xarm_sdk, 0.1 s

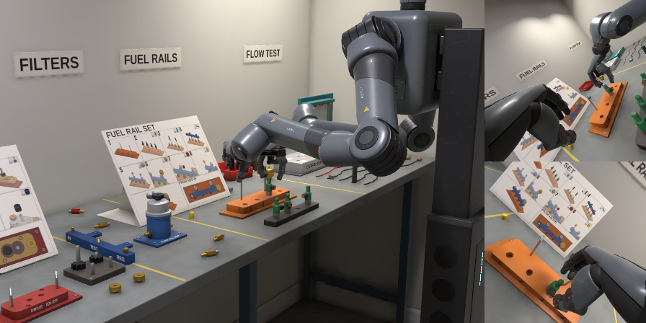R 505 -38 100, 4 -2 -100, 99 10 4, 40, tips 17 18 123, 26 75 125, 6 75 125, -13 40 66. L 431 232 171, 40 -32 -86, -68 53 -51, 30, tips 17 -23 124, 26 -70 125, 6 -70 125, -13 -40 67. Base. Camera -554 1482 544, 60 -77 -21, -79 -61 0
right.set_servo_cartesian([505.2, -38.0, 99.7, 177.8, 1.5, 96.0])
right.set_gripper_position(358)
right.move_thumb(17.0, 18.3, 123.3)
right.move_index(26.1, 75.4, 124.9)
right.move_middle(5.6, 75.0, 124.9)
right.move_ring(-13.1, 40.4, 66.0)
left.set_servo_cartesian([430.8, 231.9, 170.7, -149.2, -0.1, -127.9])
left.set_gripper_position(267)
left.move_thumb(16.6, -23.3, 123.9)
left.move_index(25.6, -69.7, 124.8)
left.move_middle(5.6, -70.2, 124.6)
left.move_ring(-13.1, -40.3, 66.8)
base.move(0.0, 0.0, 0.0)

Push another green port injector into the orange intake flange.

right.set_servo_cartesian([514.1, -59.8, 129.8, 171.6, 1.2, 96.8])
right.set_gripper_position(353)
right.move_thumb(16.9, 18.6, 123.3)
right.move_index(26.0, 75.3, 124.9)
right.move_middle(5.6, 74.8, 124.9)
right.move_ring(-13.1, 40.4, 67.0)
left.set_servo_cartesian([432.0, 211.8, 159.9, -154.4, -0.1, -121.4])
left.set_gripper_position(265)
left.move_thumb(16.5, -23.5, 123.9)
left.move_index(25.7, -69.7, 124.9)
left.move_middle(5.6, -70.1, 124.7)
left.move_ring(-13.1, -40.1, 67.4)
